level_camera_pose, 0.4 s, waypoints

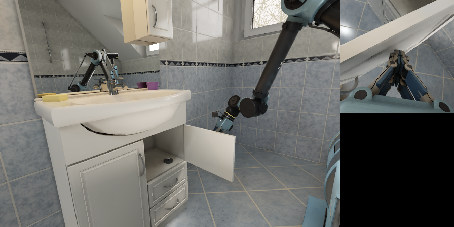R 218 367 891, -56 83 1, 1 0 100, 0. Camera 532, -1 21 98, 100 4 0
R554592473444583501501500600000

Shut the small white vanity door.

R536592459444582513522500597000
